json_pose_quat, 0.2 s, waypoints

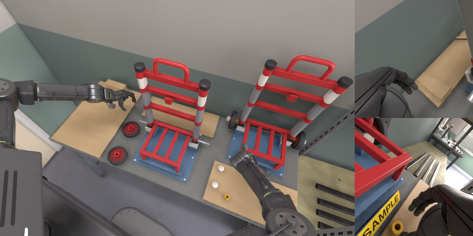R 552 -399 64, 14 2 -99, 16 -99 0, 35, tips 12 15 104, 20 63 106, 5 63 106, -8 34 55, -18 33 50. L 573 273 134, 8 -18 -98, -98 15 -11, 51, tips 13 -8 104, 20 -71 106, 5 -72 105, -9 -34 55, -18 -33 50. Base. Camera 162 -223 890, 50 27 -83, 47 -88 0
{"right": {"position": [0.552, -0.399, 0.064], "rotation": [0.006, -0.994, -0.079, -0.073], "gripper": 0.035, "thumb": [0.012, 0.015, 0.104], "index": [0.020, 0.063, 0.106], "middle": [0.005, 0.063, 0.106], "ring": [-0.008, 0.034, 0.055], "little": [-0.018, 0.033, 0.050]}, "left": {"position": [0.573, 0.273, 0.134], "rotation": [0.027, 0.644, -0.758, 0.093], "gripper": 0.051, "thumb": [0.013, -0.008, 0.104], "index": [0.020, -0.071, 0.106], "middle": [0.005, -0.072, 0.105], "ring": [-0.009, -0.034, 0.055], "little": [-0.018, -0.033, 0.050]}, "base": [0.000, 0.000, 0.000]}

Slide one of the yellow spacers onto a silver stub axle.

{"right": {"position": [0.555, -0.398, 0.049], "thumb": [0.013, 0.016, 0.105], "middle": [0.005, 0.063, 0.105], "ring": [-0.008, 0.033, 0.055], "little": [-0.018, 0.032, 0.050]}, "left": {"little": [-0.017, -0.033, 0.050]}}
